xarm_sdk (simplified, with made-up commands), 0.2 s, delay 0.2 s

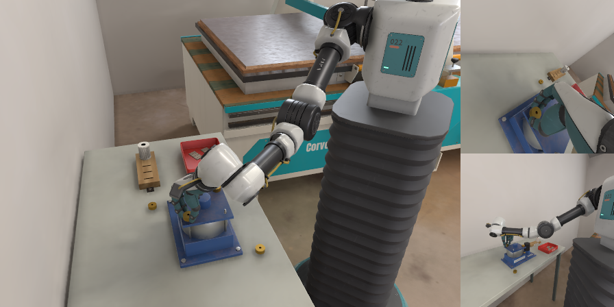R 581 -348 142, 0 -1 -100, -24 -97 1, 17, tips 15 31 124, 23 62 125, 5 63 125, -10 43 56, -22 41 51. Base. Camera 1114 104 754, -72 -44 -53, -52 86 -1
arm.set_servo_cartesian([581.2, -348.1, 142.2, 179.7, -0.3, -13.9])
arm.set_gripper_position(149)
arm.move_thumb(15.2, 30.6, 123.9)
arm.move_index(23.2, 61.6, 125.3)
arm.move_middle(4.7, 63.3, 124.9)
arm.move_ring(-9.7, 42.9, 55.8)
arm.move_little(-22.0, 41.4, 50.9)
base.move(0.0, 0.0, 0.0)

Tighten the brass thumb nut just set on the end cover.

arm.set_servo_cartesian([579.0, -346.9, 142.7, 180.1, 0.0, 3.8])
arm.set_gripper_position(244)
arm.move_thumb(15.3, 24.7, 124.2)
arm.move_index(23.4, 68.0, 125.5)
arm.move_middle(5.3, 69.4, 125.2)
arm.move_ring(-9.7, 42.6, 57.8)
arm.move_little(-21.5, 41.0, 51.4)
base.move(-0.1, 0.1, 0.0)
